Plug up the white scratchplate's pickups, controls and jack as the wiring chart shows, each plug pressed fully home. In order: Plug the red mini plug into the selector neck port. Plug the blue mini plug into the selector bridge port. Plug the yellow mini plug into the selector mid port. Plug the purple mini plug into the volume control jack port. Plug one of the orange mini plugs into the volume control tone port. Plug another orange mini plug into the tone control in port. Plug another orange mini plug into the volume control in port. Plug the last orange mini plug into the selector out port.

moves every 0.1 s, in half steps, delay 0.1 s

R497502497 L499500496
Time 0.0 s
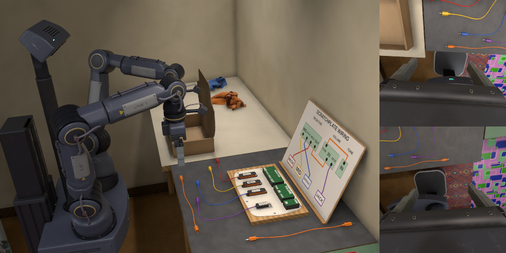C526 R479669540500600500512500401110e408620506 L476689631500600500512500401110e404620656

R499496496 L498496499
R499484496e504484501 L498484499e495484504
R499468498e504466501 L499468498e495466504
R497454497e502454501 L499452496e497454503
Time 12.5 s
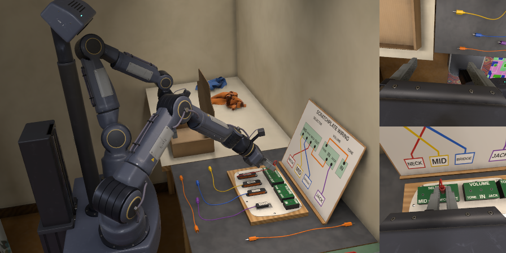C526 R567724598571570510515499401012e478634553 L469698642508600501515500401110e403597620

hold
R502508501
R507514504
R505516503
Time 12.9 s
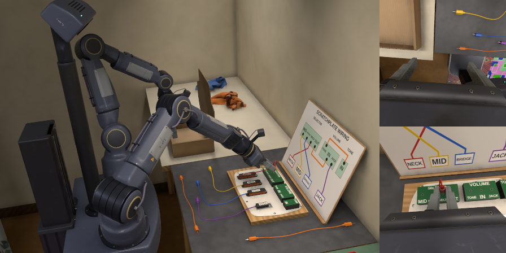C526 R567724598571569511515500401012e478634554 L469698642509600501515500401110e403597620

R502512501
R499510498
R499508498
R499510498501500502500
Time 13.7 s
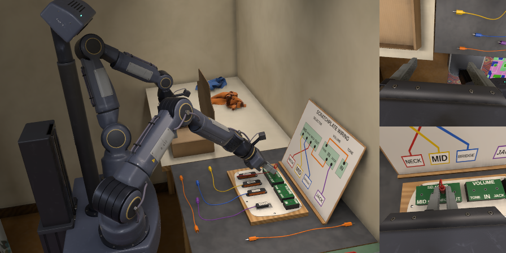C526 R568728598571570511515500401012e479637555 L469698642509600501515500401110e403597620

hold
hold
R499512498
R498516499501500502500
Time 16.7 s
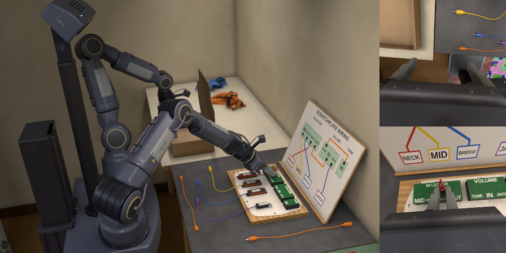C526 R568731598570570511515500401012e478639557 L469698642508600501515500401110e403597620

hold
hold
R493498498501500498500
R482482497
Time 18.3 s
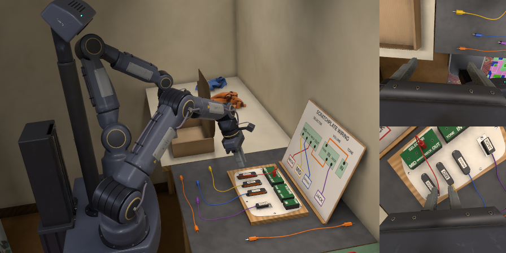C526 R535718598524597491461501408022e481627546 L469698642508600501515500401110e403597620

R440506502521542538500
R442510502524540535503
R442512500526540532500
R438516501528540532500
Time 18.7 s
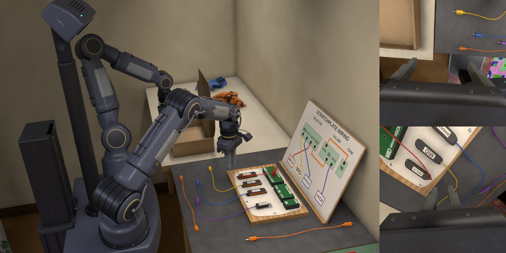C526 R523720599498600503436501423022e485626540 L469698642508600501515500401110e403597620

R440518502529540529500
R440522502532540526500
R442524502534540524500
R440528502535540521500
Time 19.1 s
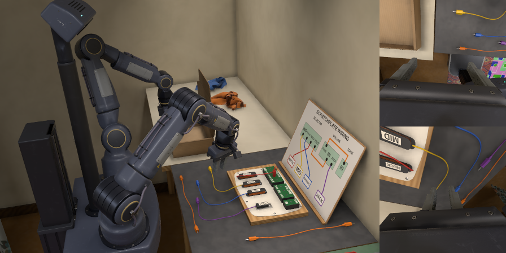C526 R511723600482595527417500445025e489622531 L469698642508600501515500401110e403597620

R442528502536540519500
R442530502537540515500
R448528500534536511500
R454526500529530508500
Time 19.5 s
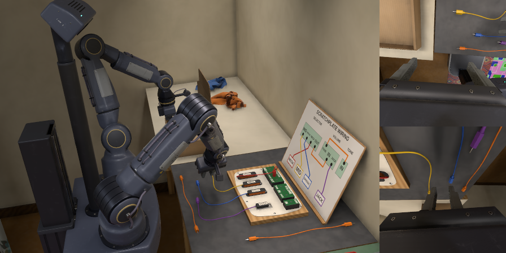C526 R499729600484582555404500471025e496623518 L469698642508600501515500401110e403597620

R465520500524524506500
R475516501519518503500
R484510500513512501500
hold
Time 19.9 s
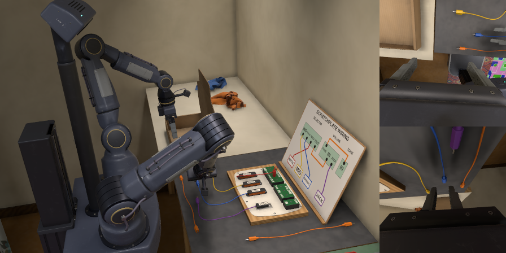C526 R493733601491572569401500487025e507634507 L469698642508600501515500401110e403597620

hold
hold
hold
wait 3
R496516516
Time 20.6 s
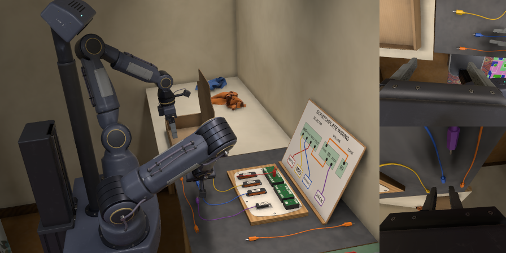C526 R492733601492571570401500488025e508636506 L469698642508600501515500401110e403597620

R494532529
R492540538501500502500
R493538535
R494532524
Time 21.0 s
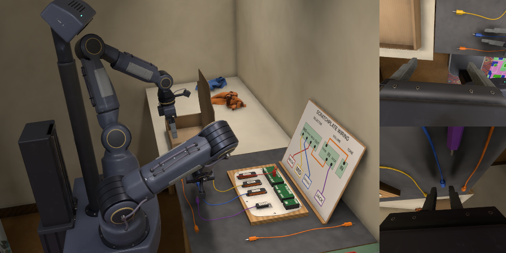C526 R491739607491571570401499488025e510642511 L469698642508600501515500401110e403597620

R496524509
R499512502
hold
hold
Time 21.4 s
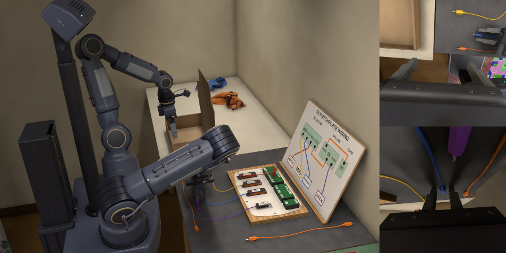C526 R491743609491571570401499488025e511647514 L469698642508600501515500401110e403597620

R498500499500502500475
hold
hold
R499502498
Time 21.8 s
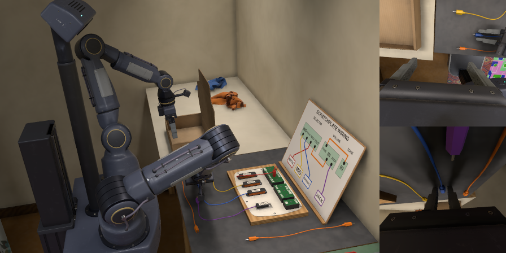C526 R491743609492571570401499489014e511647515 L469698642508600501515500401110e403597620

hold
hold
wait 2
R499482498
R501462498498496501500
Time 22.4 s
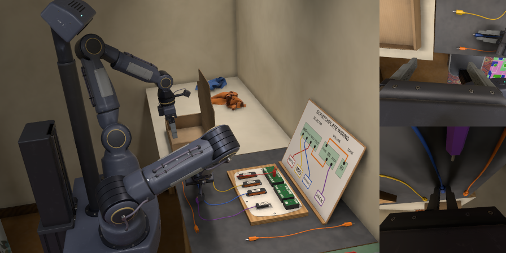C526 R491743609492571570401499489012e511647514 L469698642508600501515500401110e403597620

R506448490489486499500
R514444482478476496500
R520434474469468492500e402380544
R522432469462462490500e402400544
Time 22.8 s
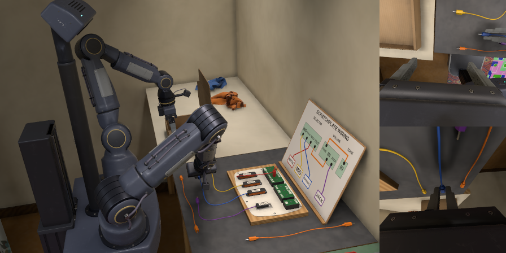C526 R493732607485577562403499477012e503631517 L469698642508600501515500401110e403597620

R530436467458458485500e416430540
R535442469460456482500e434458539
R543454476461456478500
R551466482464458477500
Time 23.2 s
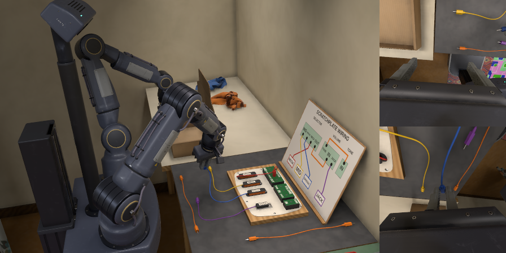C526 R499719601480592533413499450012e486616525 L469698642508600501515500401110e403597620

R563480489465456472500
R571492495467456470500
R577506501471458469500
R583512506474456466500
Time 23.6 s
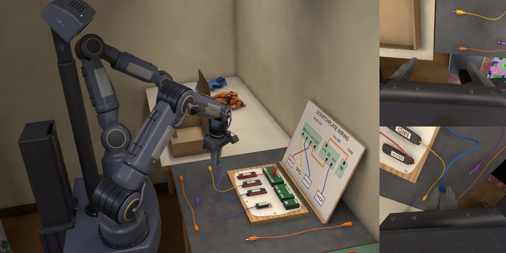C526 R512714599492600506432499426012e481618535 L469698642508600501515500401110e403597620

R585518507477456463500
R588518509479456460500
R586516509483458461500
R586516509485458461500
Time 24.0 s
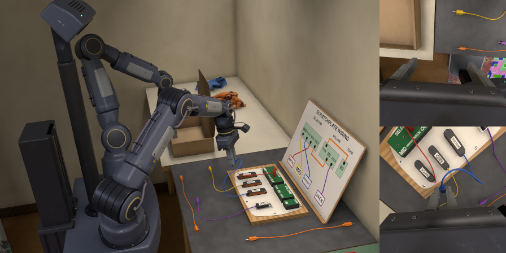C526 R530717600518598491458499409012e479626546 L469698642508600501515500401110e403597620

R588516509488456458500
R588518509492456457500
R588518509496456457500
R584522510499458459500
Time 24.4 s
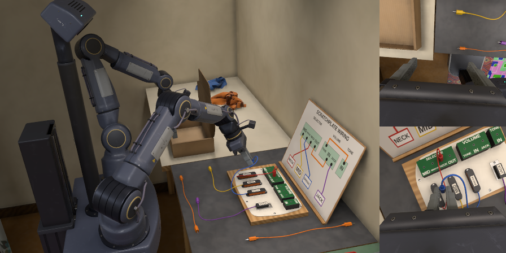C526 R548720602548587493486500401012e478631552 L469698642508600501515500401110e403597620

R578522511500464465500
R567524510502470470500
R552520508504476478500
R535516505504482484500
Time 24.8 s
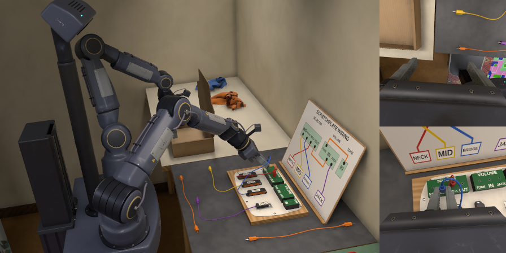C526 R563724605567574506510499401012e477636555 L469698642508600501515500401110e403597620

R517508501
hold
R499502498
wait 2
R499506498
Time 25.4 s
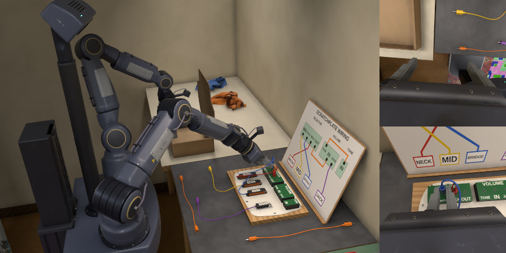C526 R567726605570571511516500401012e478639557 L469698642508600501515500401110e403597620

R501512496
R501514496
R499512498
R498510499
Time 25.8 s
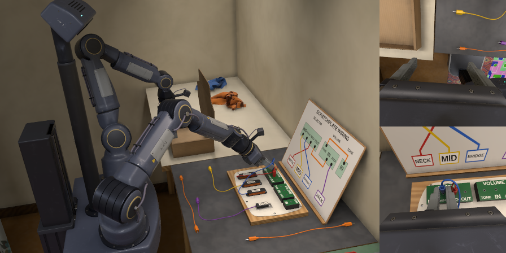C526 R567727605570571511516500401012e478640557 L469698642508600501515500401110e403597620

R498510499
R498514499
R498516499
hold
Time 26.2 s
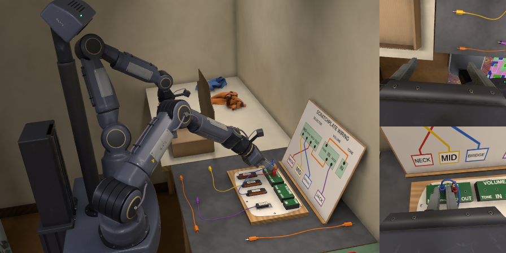C526 R567728605571570511516500401012e477641558 L469698642509600501515500401110e403597620

hold
R498510499
R499502498
R501494498500500500500
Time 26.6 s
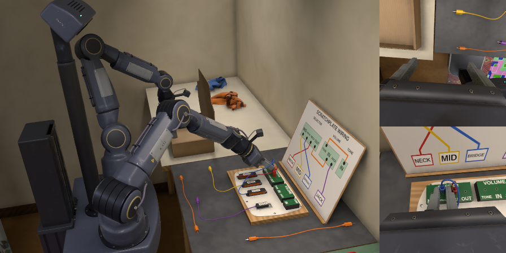C526 R566728605571570511516500401012e477641559 L469698642508600501515500401110e403597620

R501490498
R498496499
R495500497
R495504497
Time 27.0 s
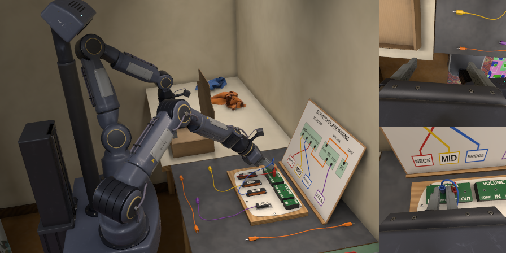C526 R567727605570570511516500401012e477640558 L469698642508600501515500401110e403597620

R496508499
R498510501
R498510501
R498512499501500502500
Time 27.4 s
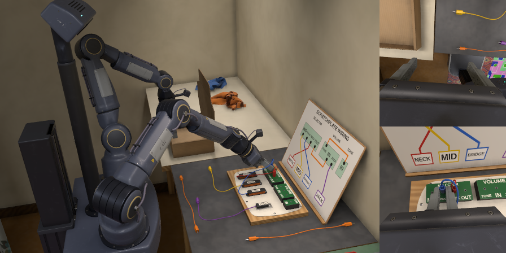C526 R566728605571570511516500401012e476640559 L469698642508600501515500401110e403597620

R495512497
R495510497
hold
hold
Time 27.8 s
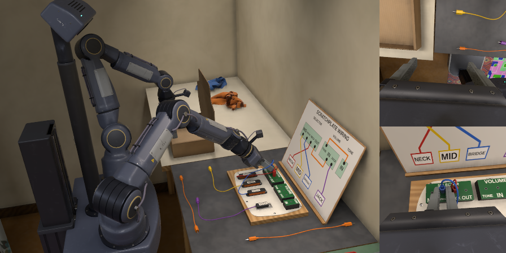C526 R566729605571570512516500401012e476641559 L469698642508600501515500401110e403597620

R497512497499500504500
R498518499
R498522499499500504500
R495522497499500504500
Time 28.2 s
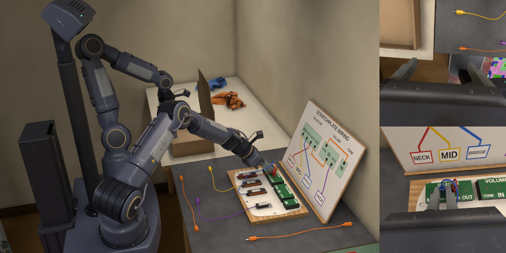C526 R566730605570570511516500401012e477641559 L469698642508600501515500401110e403597620

R495524497
R495526497
R495524497
hold
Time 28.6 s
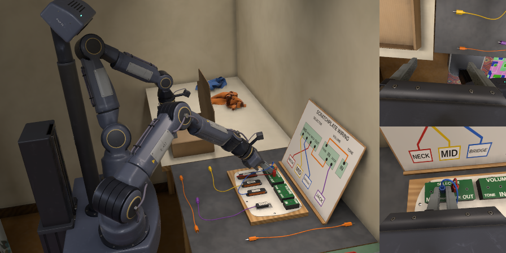C526 R566731605570570511516500401012e477643559 L469698642509600501515500401110e403597620

hold
R497514497e514500490
R499508498501500502500e510498491
R499504498500500500500
R499500498
